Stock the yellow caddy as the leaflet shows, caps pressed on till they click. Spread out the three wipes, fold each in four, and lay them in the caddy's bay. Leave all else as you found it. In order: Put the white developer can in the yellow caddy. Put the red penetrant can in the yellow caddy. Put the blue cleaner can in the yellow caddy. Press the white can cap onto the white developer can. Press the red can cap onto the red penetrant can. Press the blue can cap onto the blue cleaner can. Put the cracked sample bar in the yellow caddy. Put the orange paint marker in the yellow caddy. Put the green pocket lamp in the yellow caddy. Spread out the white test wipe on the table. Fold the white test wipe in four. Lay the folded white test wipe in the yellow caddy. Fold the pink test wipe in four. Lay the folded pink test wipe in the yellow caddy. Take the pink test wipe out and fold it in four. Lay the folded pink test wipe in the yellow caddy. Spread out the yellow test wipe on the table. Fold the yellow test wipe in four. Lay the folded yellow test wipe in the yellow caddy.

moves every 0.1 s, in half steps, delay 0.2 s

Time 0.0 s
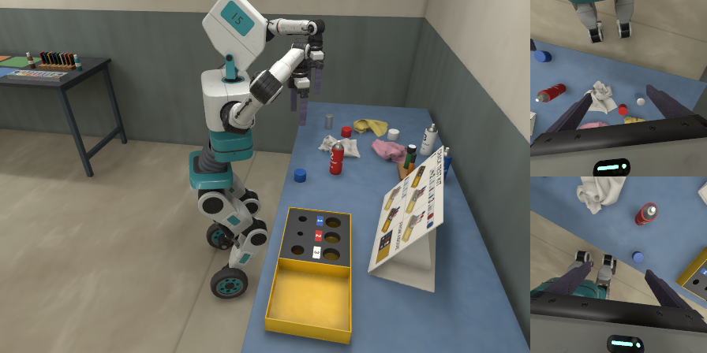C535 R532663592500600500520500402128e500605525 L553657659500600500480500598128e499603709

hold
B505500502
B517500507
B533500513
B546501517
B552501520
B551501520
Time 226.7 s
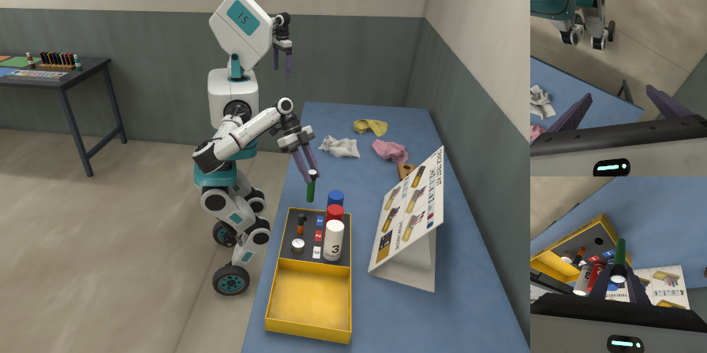C535 R539681505538583459574500567035e451654501 L520662729500600500457500590128e463627767

R488500465498510499500
R490500466498508499500
R487500467500508500500
R488500470500508500500
R490502473500506500500
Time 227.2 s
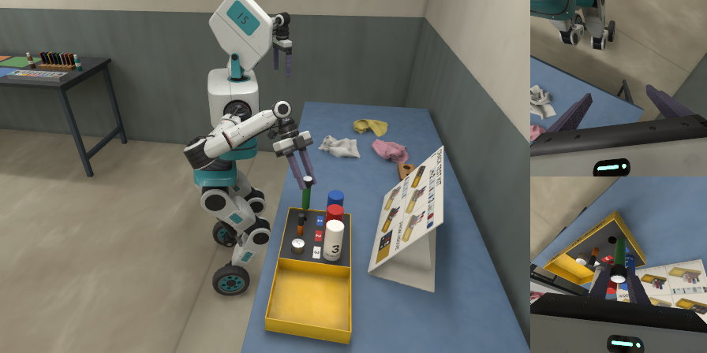C535 R535681496533583455580500560035e445652504 L520662729500600500457500590128e463627767

R493504477500504500500
R495508485
R497512494500502500500
R498512499
R500512500
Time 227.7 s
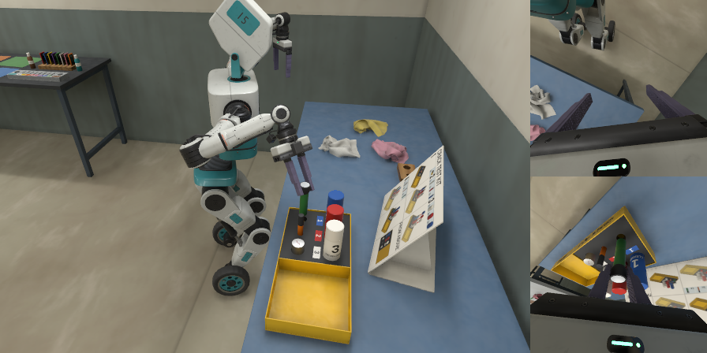C535 R532683490531583454582500557035e442652505 L520662729500600500457500590128e463627767

R500508500
R500504500
hold
hold
hold
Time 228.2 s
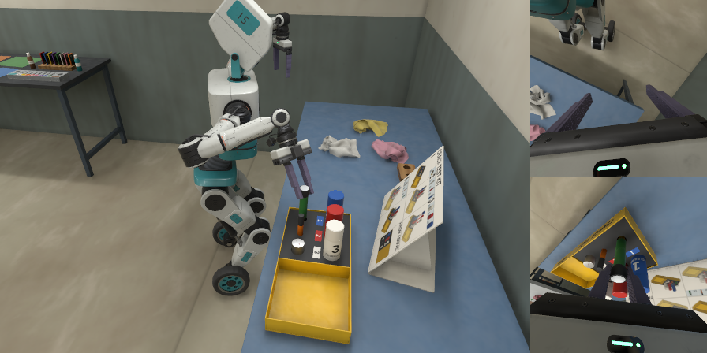C535 R532685489531583454583500556035e441652505 L520662729500600500457500590128e463627767

R502500501
R502502501
R500504500
R500506500
R500506500
R499508502
R499508502
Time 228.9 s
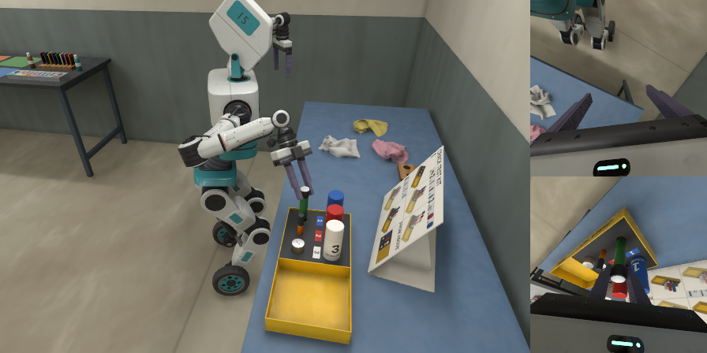C535 R533686490531583454583500556035e441652505 L520662729500600500457500590128e463627767

R500508500
R500506500
R500504500
hold
hold
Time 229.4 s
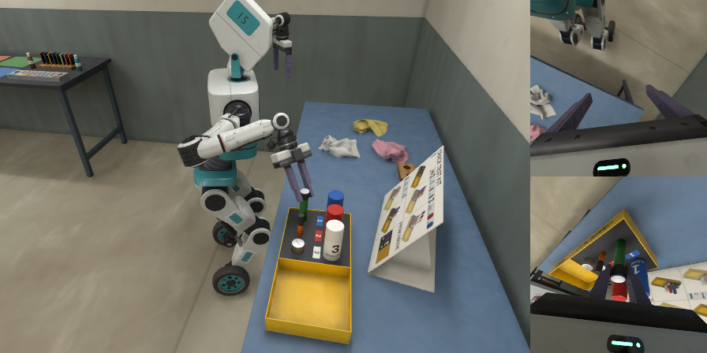C535 R533688490531583454583500556035e440651505 L520662729500600500457500590128e463627767

hold
R500502500
R500506500
R499510502
R499514502
R500518500
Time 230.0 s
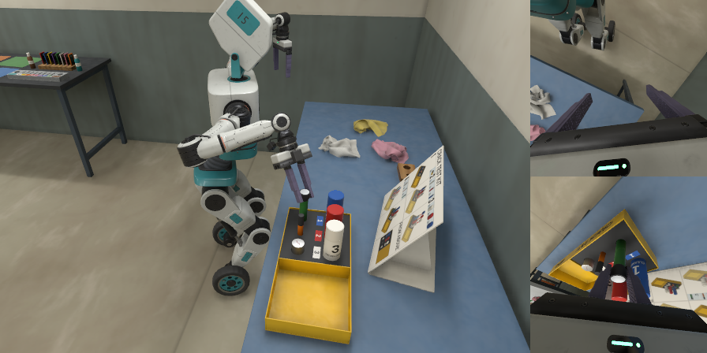C535 R533690490531583454583500556035e440651506 L520662729500600500457500590128e463627767

R500520500e497508501
R500518500
R502516501
R499516502
R499516502
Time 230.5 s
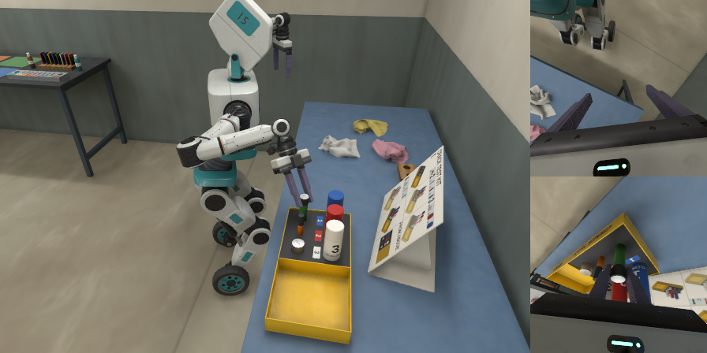C535 R533695489531583454583500556035e439652506 L520662729500600500457500590128e463627767

R500510500
R500506500
hold
hold
hold
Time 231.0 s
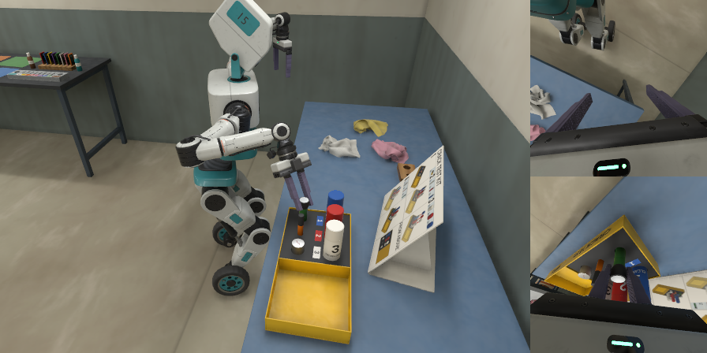C535 R533698490531583454583500556035e438652506 L520662729500600500457500590128e463627767

R500498500500500500517
hold
hold
hold
hold
hold
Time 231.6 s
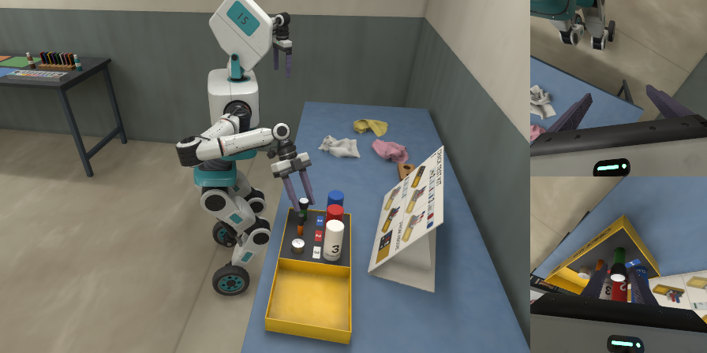C535 R533698490531583454583500556052e438652506 L520662729500600500457500590128e463627767

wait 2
R498496503
R496492507
R493484508
R491480511
R491476516
R491472516
R491472516
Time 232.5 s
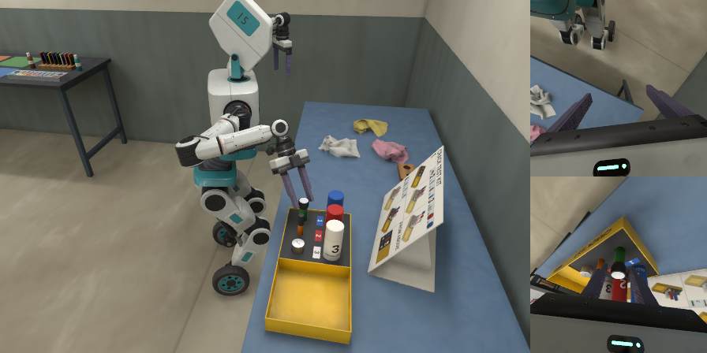C535 R531694492531583454583500556052e438652507 L520662729500600500457500590128e463627767

R491474516
R495478520500496500500 L502502497500496500500
R504482525498490499500 L506504494500494500496e509502501
R515488534498482499500e510510494 L509506489497488501500
R525494545498476499500 L514510485496484500492
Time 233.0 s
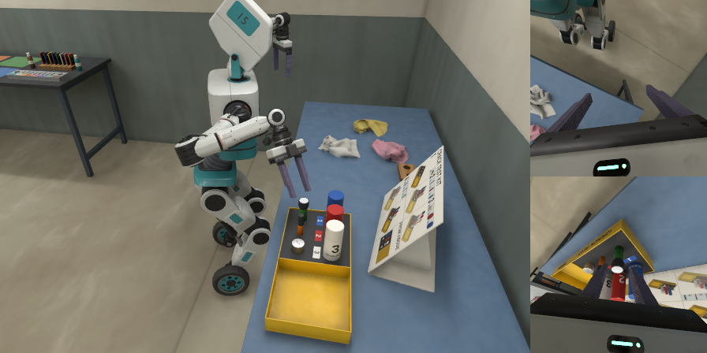C535 R529687497533583455581500558052e438652506 L520663729500600500455500590128e464627767

R534498552499472497500 L516512481497480501500
R537500556499468497500 L517512480497476501497
R538500557499466497500 L520512477496476500500
R537500556499466497500 L520514477495476501495
R537500556499468497500 L520514477495474501500
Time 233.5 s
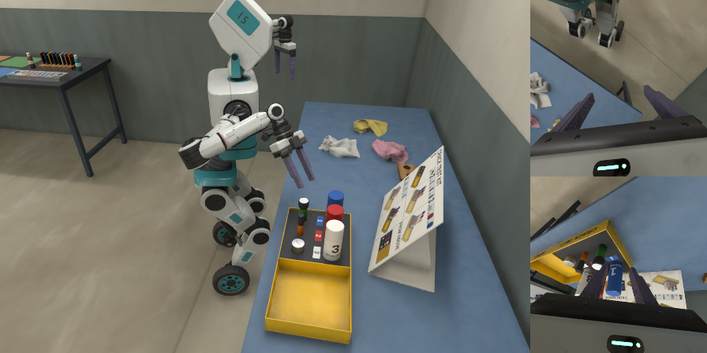C535 R537685510545581463564500577052e443654504 L524666724500600497440502580117e467625765

R537502559499466497500 L519514476496474500497
R537502559499466497500 L519512476496476500500
R534500557499468497500e531508490 L519512479496478500496
R534500557498466499500e534506490 L519514479496476500500
R535500560498466499500e537504489 L520514477496476500496
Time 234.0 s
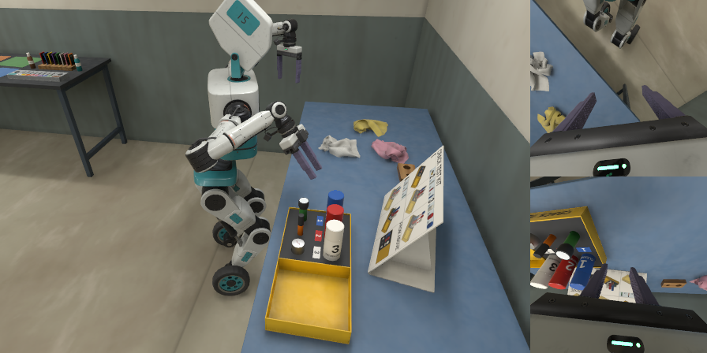C535 R547686526556580478537500593052e450655501 L529669717500600493423504563105e471623764

R529502561499468502500e545502489 L520514477496476500500
R526504562498468503500 L520514477496474500496
R525504561495468504500 L520514477496474500500
R524504562494468506500 L519514476496476500496
R523504564496466507500 L520512477496476500500e518502497
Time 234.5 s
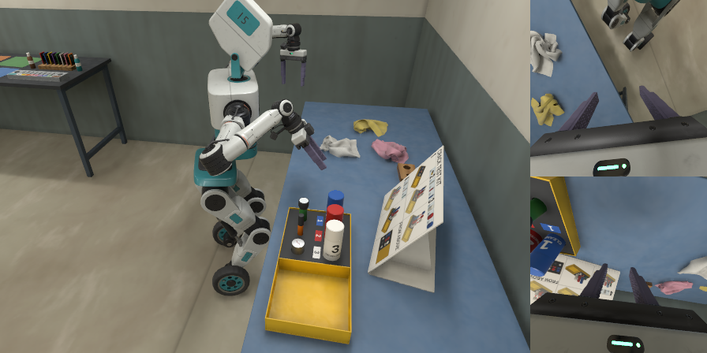C535 R555686543559580494506503600052e464655499 L535673711502599490410506543097e475621762

R523504564496466507500 L519512479495476501496e522508499
R522504561494468506500 L519514479495474501500e519504495
R520504560495470504500 L520514477496474500496
R519504562497468505500 L520514477496476500500
R521504563496468507500 L520512477496476500497
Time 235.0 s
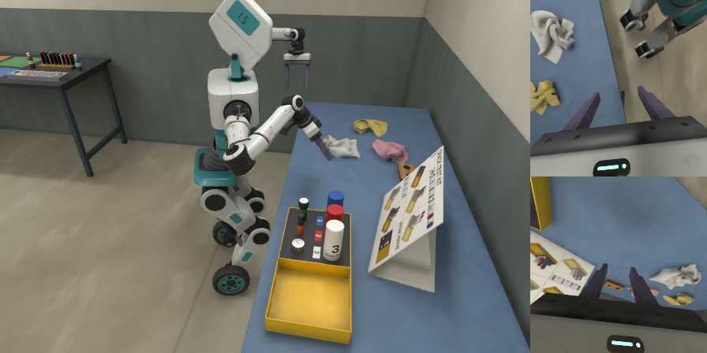C535 R561687560554584507475507596052e484656499 L540677705504599486402506520085e480621760

R522506561494468506500 L520514477496476500500
R520506560494468506500 L520514477496476500496
R519504559496468507500 L520514477496474500500
R520504560496468507500 L522514478496474500496
R520504560494468506500e564498533 L521514480495476501500e509498496
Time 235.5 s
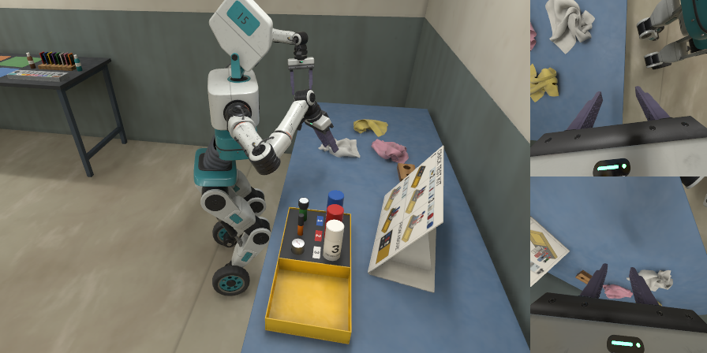C535 R566689576545588518449509585052e501657504 L545680699507599484400506499078e483620758

R519504559494468506500 L519512479495476501496e514488485
R519502559497468505500 L520512477497474501500
R520504560497468505500 L520512477496476500496
R520504560494468506500 L520514477496476500500
R519504559494470506500 L521514480496476500496
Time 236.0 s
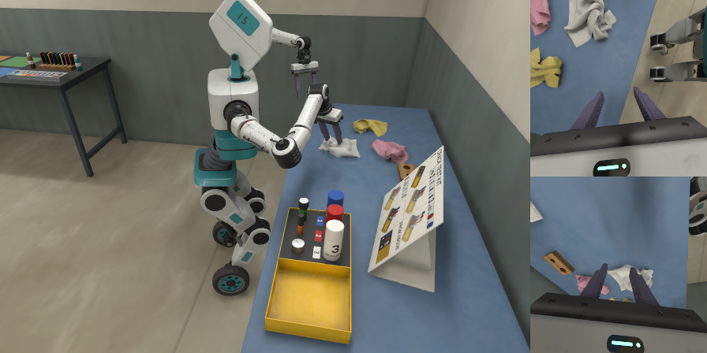C535 R572690594531591526423508563052e522658516 L552684693510598483404505472066e488616753

R517504558494470506500 L519512479496476500500
R519504559497468505500 L519512479496476500497
R520504558497468505500 L519514479496476500500
R520504558494468506500 L520514477496476500496
R520504558494468506500 L519512479496476500500
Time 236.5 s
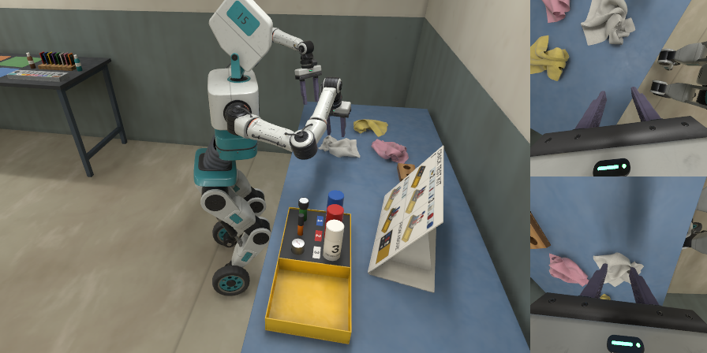C535 R577691611517594529407505536052e536657532 L557688687514597481413503450059e493615749

R518504557495470504500 L520512482496476500497
R516502551495472504500 L516510484497480501500
R514502543498476503500 L513508486497486501500
R511502529499484502500 L508506491497490501500e510506499
R507502516499492502500 L503504495e509512505
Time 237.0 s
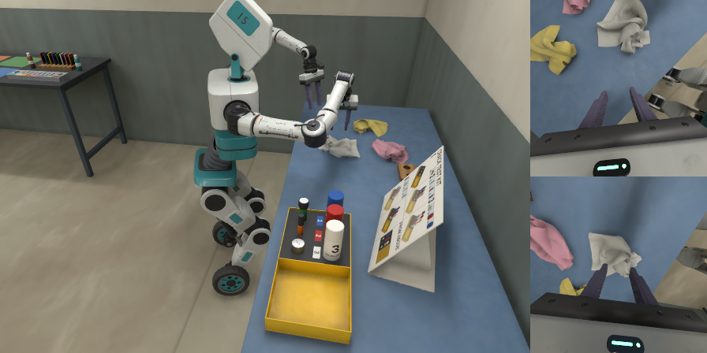C535 R582692626503596526400501507052e545655550 L562691681517597482426500433052e497613745

R503500506500496500500
hold
hold
R500500500 B502500499
B510500490
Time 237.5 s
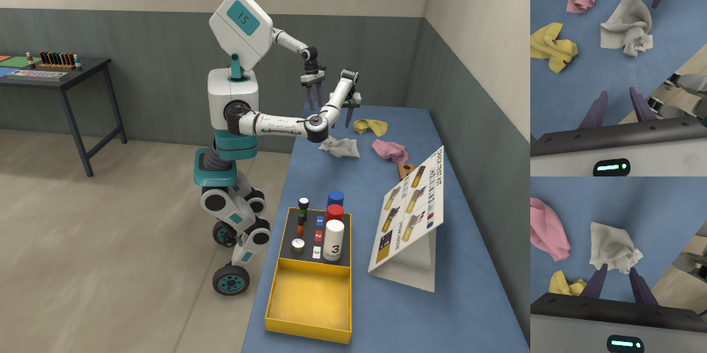C535 R583692629500597526400500501052e546655552 L563692680518597481428500431052e498615745

L502500501 B525499474
R504502498 L505502499 B539499459
B545498451
B543498454
B532499466
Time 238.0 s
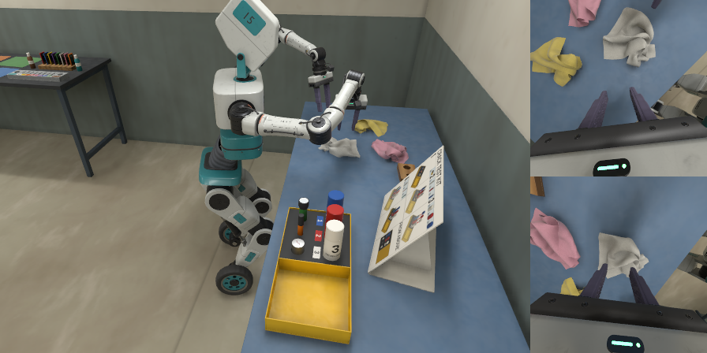C535 R595692618503597526401500510052e551655543 L579692671516597480422500437052e525615740

B515500483
R495498504
L494496503499498497500
hold
hold
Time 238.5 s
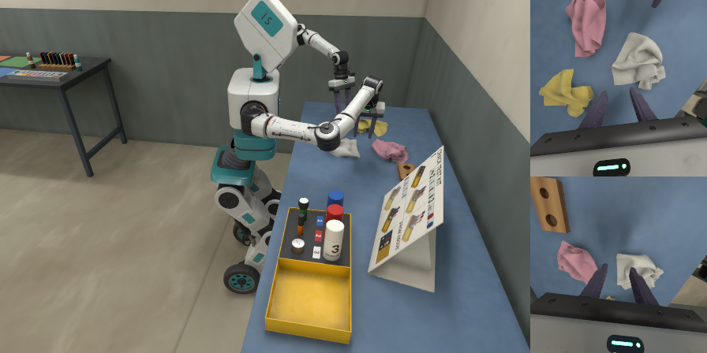C535 R604692607505596526402500518052e554655538 L593692661514597479417500444052e540614736

hold
hold
L501508498502500501500
L505516496503500502497
L508526491507500504500
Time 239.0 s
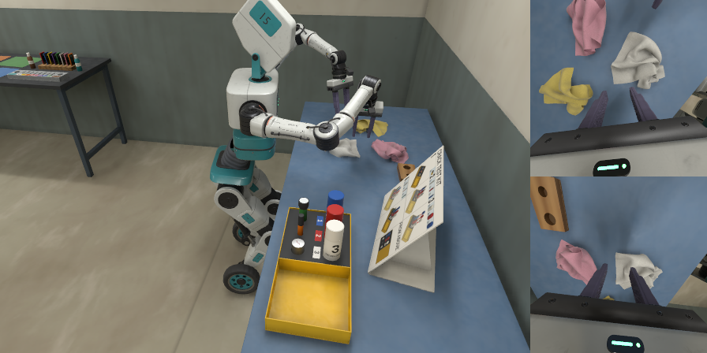C535 R604692607505596526402500518052e554655538 L593693661514597479417500444052e540614736

L510534487509500505500
L513542486509500505500
L514546485509500508500
L514548485509500508495
L515548483510500506492
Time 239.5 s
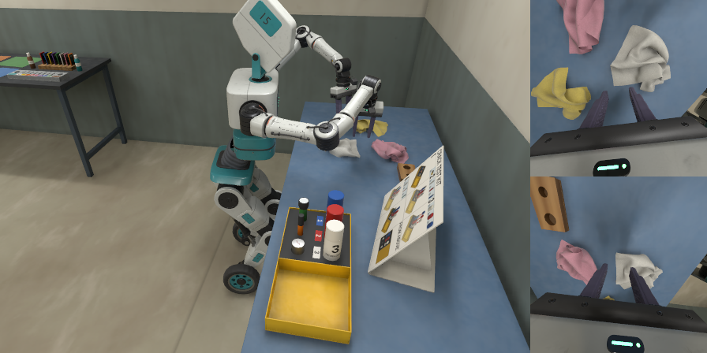C535 R604692607505597526402500518052e554655538 L596703658509599487417500444049e549616727

L514546485510500506500
L512542488509500505500
L510538492507500504500
L507534492505500503500e514510471
L503528495
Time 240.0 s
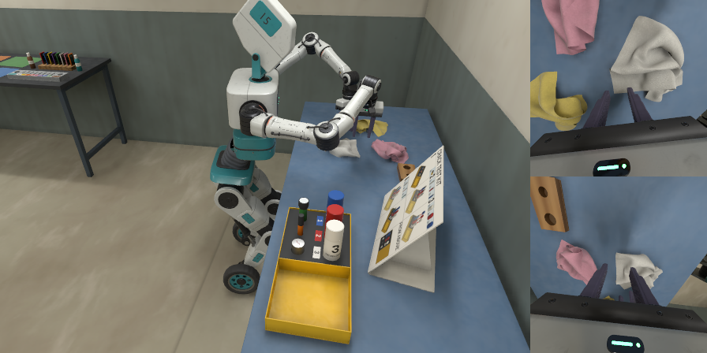C535 R604692607505597526402500518052e554655538 L599715654503600496417500444041e557622715

L501524498
L502520501
L500514500
L500510500
L500506500e504512505
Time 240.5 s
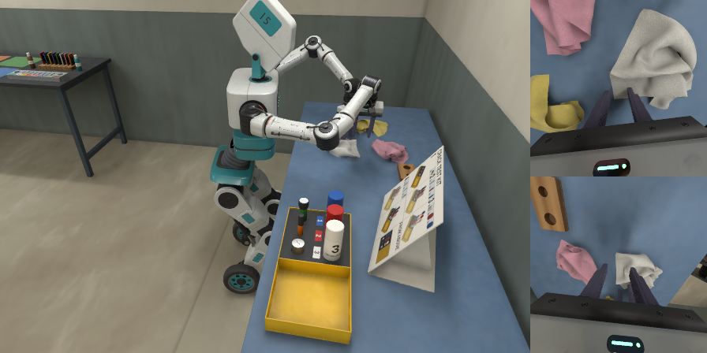C535 R604692607505596526402500518052e554655538 L600721654502600497417500444041e559624713

hold
hold
hold
L500500500
hold
L500502500
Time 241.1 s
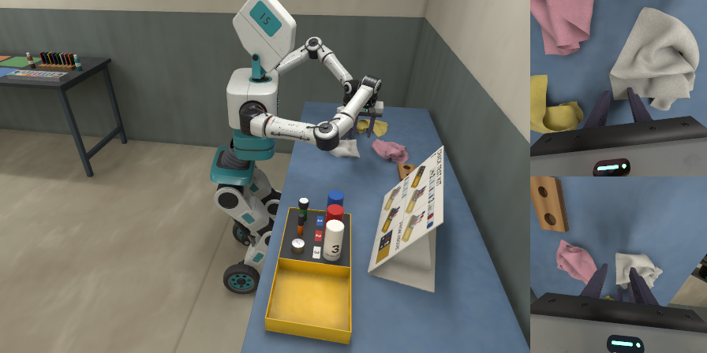C535 R604692607505596526402500518052e554655538 L600722654502600497417500444041e559626713

hold
L500506500
L500508500
L500508500
L500506500
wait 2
